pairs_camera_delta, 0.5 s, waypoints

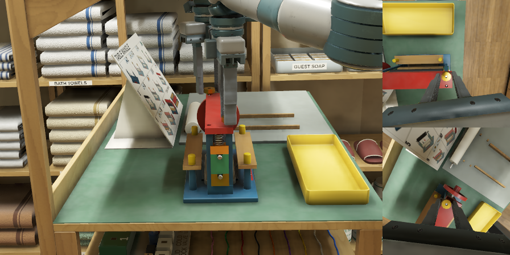R 45 -100 1333, 3 95 31, 93 -14 34, 39. L 77 -25 1094, 3 95 30, 9 30 -95, 38. Base. Camera 504, -4 -95 -31

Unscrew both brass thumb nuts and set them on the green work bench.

R: position x=-1 y=-1 z=+0 rotation rx=+1.1 ry=+32.5 rz=+10.5 grip=-34 | L: position x=+0 y=+0 z=+0 rotation rx=+1.3 ry=+32.4 rz=+10.3 grip=-34 | base forward=+0 left=+0 turn_left=+0.0
